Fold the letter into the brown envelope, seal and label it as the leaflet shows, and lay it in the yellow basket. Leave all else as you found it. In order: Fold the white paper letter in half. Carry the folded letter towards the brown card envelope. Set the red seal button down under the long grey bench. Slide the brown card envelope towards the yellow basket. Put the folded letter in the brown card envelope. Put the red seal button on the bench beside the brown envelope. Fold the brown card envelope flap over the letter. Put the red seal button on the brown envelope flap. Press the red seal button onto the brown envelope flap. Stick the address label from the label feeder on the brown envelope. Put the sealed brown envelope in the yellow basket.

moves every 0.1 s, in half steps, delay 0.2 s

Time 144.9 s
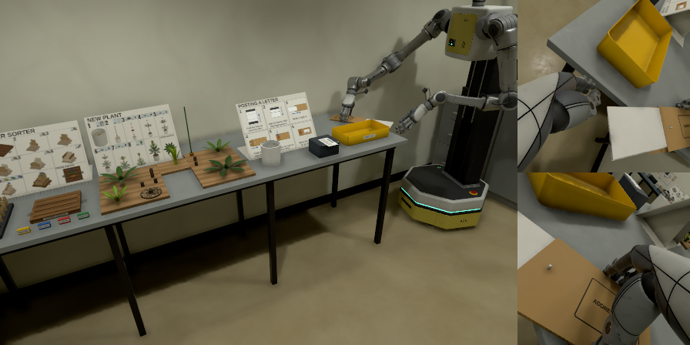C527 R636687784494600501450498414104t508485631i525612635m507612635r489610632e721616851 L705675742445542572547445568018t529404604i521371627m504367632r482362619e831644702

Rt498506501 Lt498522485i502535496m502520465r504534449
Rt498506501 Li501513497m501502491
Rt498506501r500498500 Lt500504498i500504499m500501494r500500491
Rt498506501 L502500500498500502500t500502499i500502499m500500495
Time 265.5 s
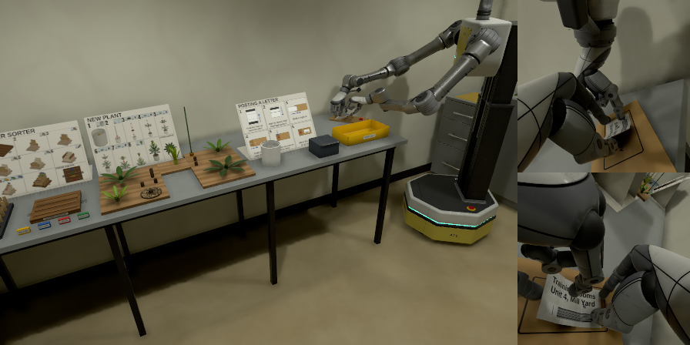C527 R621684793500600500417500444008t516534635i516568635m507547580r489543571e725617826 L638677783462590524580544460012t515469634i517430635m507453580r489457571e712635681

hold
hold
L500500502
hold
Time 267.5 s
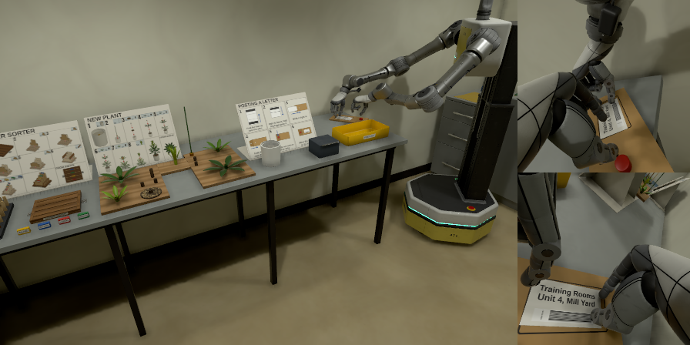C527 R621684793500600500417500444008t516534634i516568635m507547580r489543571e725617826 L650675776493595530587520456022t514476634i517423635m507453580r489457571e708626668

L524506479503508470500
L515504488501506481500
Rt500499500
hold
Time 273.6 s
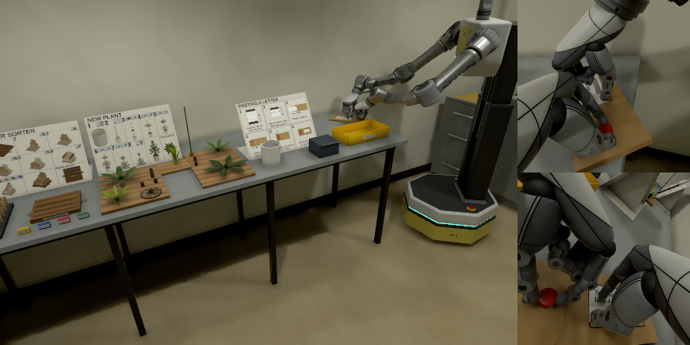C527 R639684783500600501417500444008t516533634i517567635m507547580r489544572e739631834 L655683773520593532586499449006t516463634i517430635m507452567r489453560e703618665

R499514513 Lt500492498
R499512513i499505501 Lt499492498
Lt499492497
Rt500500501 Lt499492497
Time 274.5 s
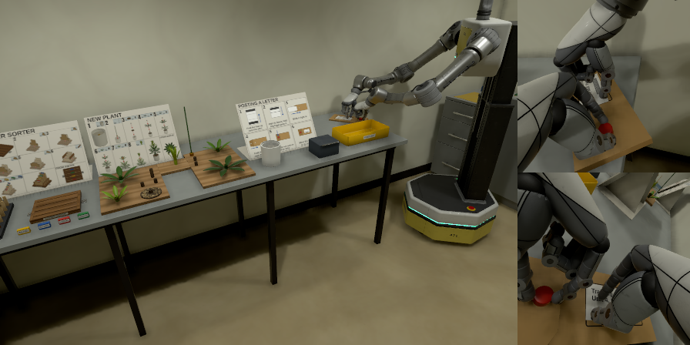C527 R638684784501600500417500444005t516535635i517566635m507547580r489544572e738630835 L655683773520593532586499449006t516463634i517429635m507452567r489453560e703618665

R472508511i498509501 Lt500490497
R473506515 Lt499492497i501508498
R473506517i498509501 Lt499492498
R474506519 Lt499492498
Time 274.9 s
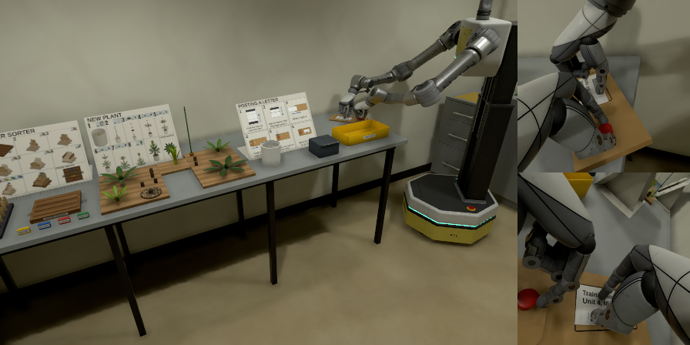C527 R634684785501600500417501444007t516533635i517566635m507547580r489544572e734627832 L655683773520593532586499449006t516463634i516430635m507452567r489453560e703618665

R472506521i498508502 Lt499492498
R474506521 Lt499492497
R476506521 Lt499492497
R480508520i498506501 Lt499492498
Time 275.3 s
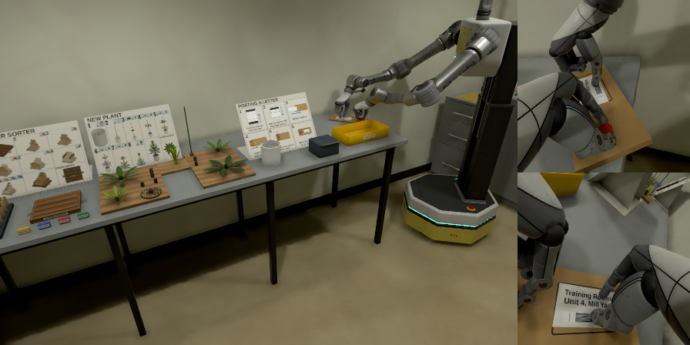C527 R627684788501600500417501444009t516533634i516569635m507547580r489544572e729622829 L655683773520593532586499449006t516463634i516430635m507452567r489453560e703618665

R486508516i498505501 Lt499492498
R493508512 Lt499491498i502510498
Lt499488496i502512497
Lt499486495i502514496
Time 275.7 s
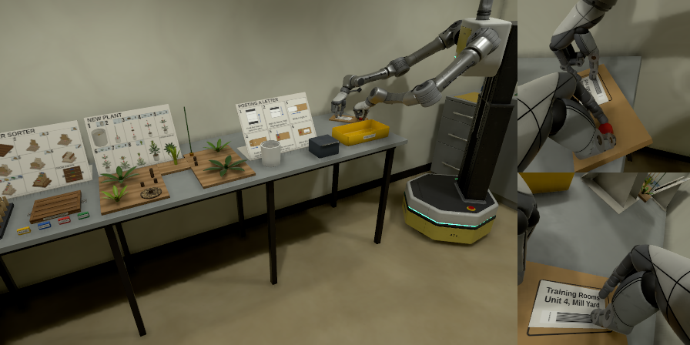C527 R622684791501600500417500444009t516533634i516569636m507547580r489544572e725617826 L655683773520593532586499449006t516463634i516430635m507452567r489453560e703618665

R503508505 Lt499485495i502516495
Lt499489497i502512497
Ri499505501 Lt498493498i501508498
R505498505t499497500i498508500 Lt498492498
R505482505t499494500i498512500 Lt499490497i501511497
R512454505500502502500t499491500i499516499 Lt499488496i502513496
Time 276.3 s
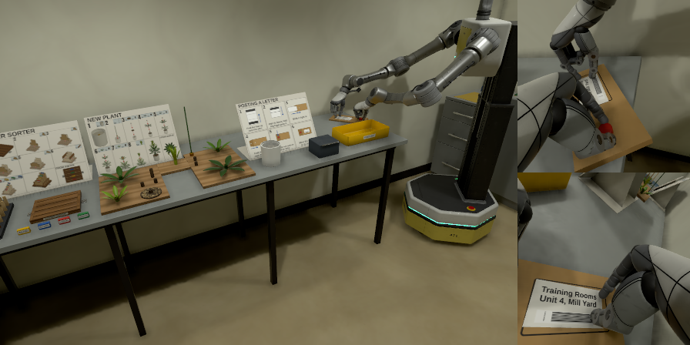C527 R621684792500600500417500444009t516533634i516569636m507547580r489544572e725617825 L655683773520593532586499449005t516462634i517430635m507452567r489453560e703618665

R522428507501504506500t498490499i500508499 Lt499485495i502514496
R540420510501506512500i501502499e536524569 L504500501500500500500t500483494i503516495
R553426513500510515500t499496500i501497500 Lt500481493i503517494
R568440514501512518500 L502496501t500481493i503518494
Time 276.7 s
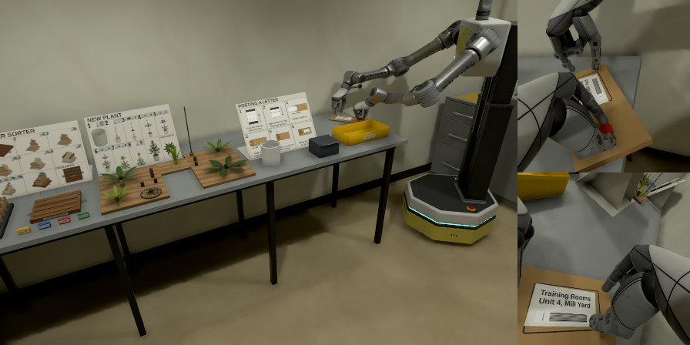C527 R623675793498600501416499445025t514525634i515584635m507547580r489544572e728619833 L655683773520593532586499449005t516463634i517430635m507452567r489453560e703618665

R578454513502514522500 L502492501t499485495i501514496
R585462511500516525500 L502478500t498491497i500508498
R589468508501518527500 L502462500t498493498i500507498
R591470508503518526500 L500454500t499493498
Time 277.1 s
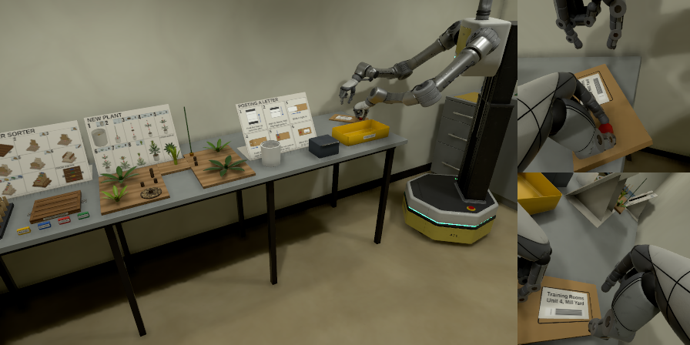C527 R636662796484599503413487452028t514520634i516581635m507547580r489544572e742629847 L655683773520593532586499449005t516462634i518431635m507452567r489453560e703617665

R591472508503518526500 L500454500t498492498
R584472507502516524500 L500454500t498492498e483470496
R580474506502516522500 L502454501t498492498e483468496
R567478505501514520500 L502454501t498492497
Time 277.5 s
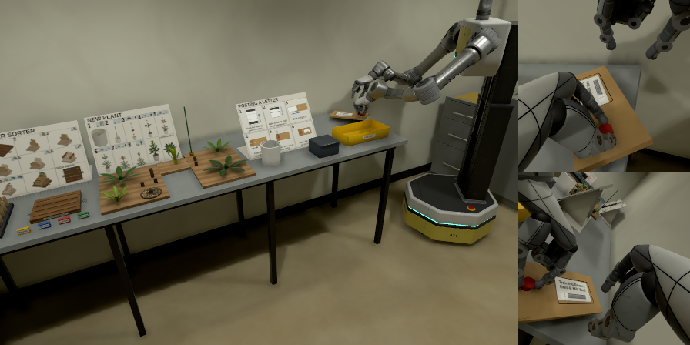C527 R654655798465594506412470464028t514521634i516581635m507547580r489544572e762643849 L655675773520593532586499449006t516463634i517430635m507452567r489453560e701613663

R553484505502510516500 L502458500t498492497
R534490504502506510500 L500462500t498492497
L500468500t498492498
L502480501t498492498
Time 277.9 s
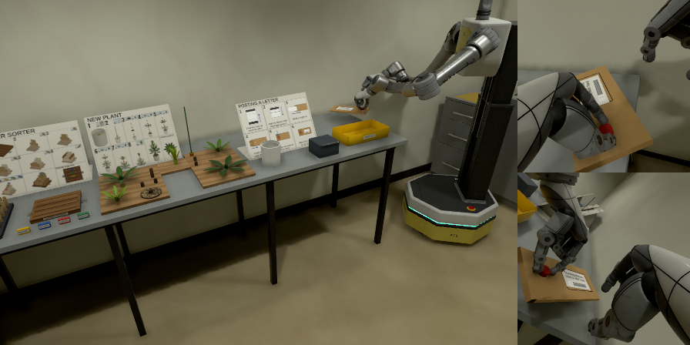C527 R667650799453587511414457472028t514521634i516581635m507547580r489544572e778652847 L655665773520593532586499449006t516463634i517430635m507452567r489453560e698607661

Lt498492498
Lt498491498
Lt498491497
Lt498491497
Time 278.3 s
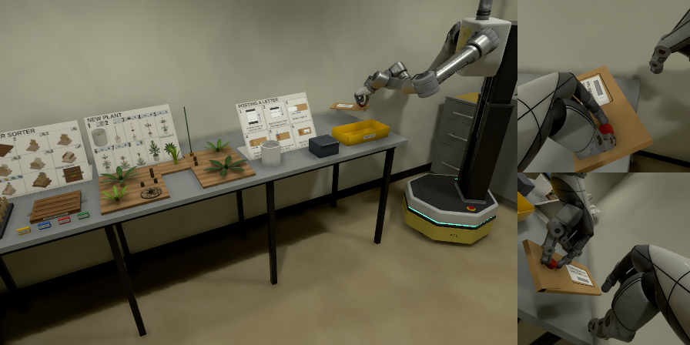C527 R669650799452587512414456473028t514521634i516581635m507547580r489544572e780653846 L655661773520593532586499449006t516463634i517430635m507452567r489453560e697605661

Lt498492497
L502498500t498492498
R502500500 L502496500t498492498
Lt498492498
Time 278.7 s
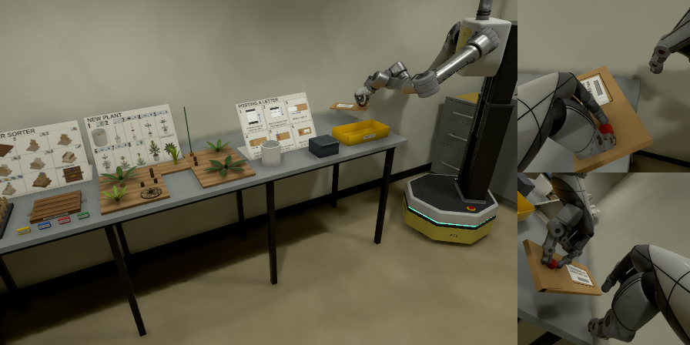C527 R669650799452587512414456473028t514521634i516581635m507547580r489544572e780653846 L655661773520593532586499449006t516463634i517430635m507452567r489453560e697605661

Lt498492498
R502498500 Lt498492498
Lt498492497
L501498498500498500500t498492497
L501498487500494502500t498492497
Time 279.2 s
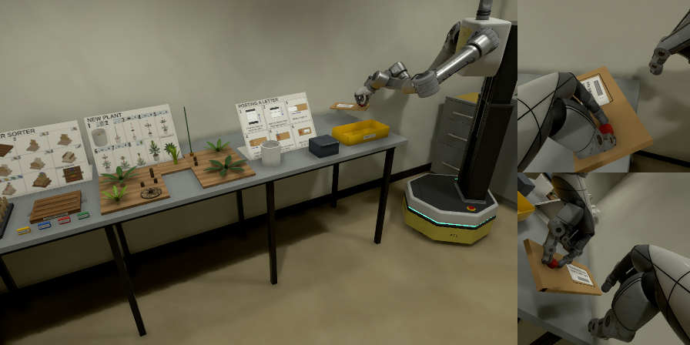C527 R669650799452587512414456473028t514521634i516581635m507547580r489544572e780653846 L655661773520593532586499449006t516463634i517430635m507452567r489453560e697605661

L502496475503486503500t498492498
L500496459505478503500t498492498i501508498
L496494445505472505500t498490498i501509498
L497496441505470505500t499488497i502511497e537524460
